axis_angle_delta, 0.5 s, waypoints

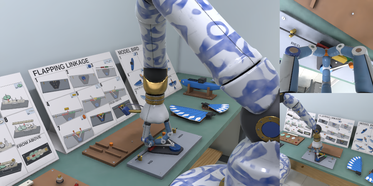R 461 -69 34, 1 0 -100, 31 -95 0, 7, tips 0 -12 132, 11 5 131, -9 5 132. Base. Camera -156 478 485, 74 -59 -32, -62 -79 1

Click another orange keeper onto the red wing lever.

position: 0.0 0.0 -0.1; gripper: 1.3; thumb: 0.0 -0.4 0.0; index: 0.3 0.1 0.0; middle: -0.3 0.2 0.0
